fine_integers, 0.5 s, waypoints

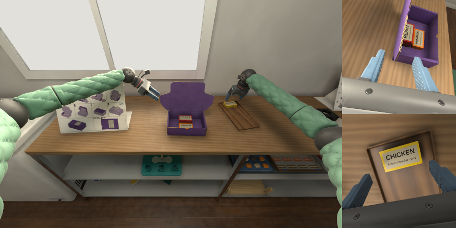R 990 -468 909, 25 5 -97, 15 -99 -1, 102. L 869 84 1011, -4 -77 -64, -100 2 4, 50. Base. Head 0 40. Camera 151 -2 1479, 76 0 -65, 0 -100 0
98974,-46850,90899,-30760,-2285,-4009,10183,86949,8421,101108,16911,-16859,7474,5002,0,0,0,-10,6992

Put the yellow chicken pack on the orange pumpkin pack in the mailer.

99708,-47229,90893,-30813,-2264,-4090,10183,86931,8489,101115,16908,-16855,7475,5002,4,2,1,18,6990
